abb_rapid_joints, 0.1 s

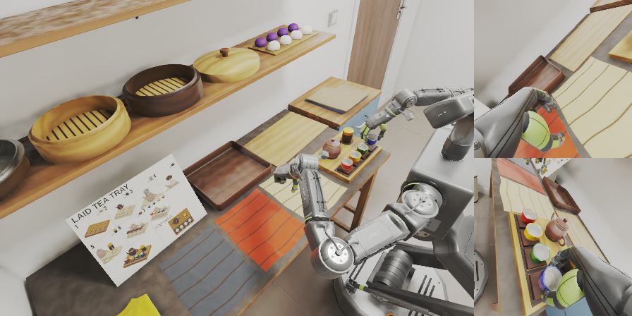R joints 72 88 -57 142 92 -63 16, 323 -232 87, 0 1 -100, 76 65 0, 43, tips 15 17 124, 23 74 125, 6 76 125, -10 43 56, -22 42 51. L joints 97 73 -80 120 81 -73 33, 448 277 124, -1 0 -100, -96 27 1, 47, tips 15 -16 124, 24 -78 125, 6 -78 125, -10 -40 66, -21 -39 59. Torso joints 249. Base. Camera 34 903 939, 56 -51 -66, -73 -67 -11
T_ROB_R: MoveAbsJ [72.3,88.1,-57.5,141.7,92.3,-63.4,15.8], vmax, fine, tool0;
T_ROB_R: g_MoveTo 43.3;
T_ROB_R: Set_thumb [15.3,16.5,124.3];
T_ROB_R: Set_index [23.5,74.2,125.3];
T_ROB_R: Set_middle [6.4,75.6,125.0];
T_ROB_R: Set_ring [-10.0,42.7,55.9];
T_ROB_R: Set_little [-21.7,41.8,50.6];
T_ROB_L: MoveAbsJ [97.4,73.1,-79.6,119.7,81.4,-73.1,33.0], vmax, fine, tool0;
T_ROB_L: g_MoveTo 46.7;
T_ROB_L: Set_thumb [14.8,-16.1,124.2];
T_ROB_L: Set_index [23.5,-77.8,125.1];
T_ROB_L: Set_middle [6.3,-77.7,125.4];
T_ROB_L: Set_ring [-9.9,-40.2,65.7];
T_ROB_L: Set_little [-20.8,-39.2,59.4];
Set_torso [249.3];
Set_base [0.0,0.0,0.0];

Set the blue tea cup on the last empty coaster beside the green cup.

T_ROB_R: MoveAbsJ [71.6,88.2,-58.0,142.0,91.3,-62.6,16.0], vmax, fine, tool0;
T_ROB_R: g_MoveTo 28.8;
T_ROB_R: Set_thumb [16.2,30.3,122.3];
T_ROB_R: Set_index [22.8,67.8,124.4];
T_ROB_R: Set_middle [6.3,68.1,123.2];
T_ROB_R: Set_ring [-10.1,42.9,55.6];
T_ROB_R: Set_little [-21.3,41.8,50.5];
T_ROB_L: g_MoveTo 46.9;
T_ROB_L: Set_thumb [14.9,-15.6,124.3];
T_ROB_L: Set_index [23.6,-77.9,125.1];
T_ROB_L: Set_middle [6.3,-78.1,125.4];
T_ROB_L: Set_ring [-10.1,-40.6,66.2];
T_ROB_L: Set_little [-21.3,-39.3,59.9];
Set_base [-0.2,0.0,0.0];
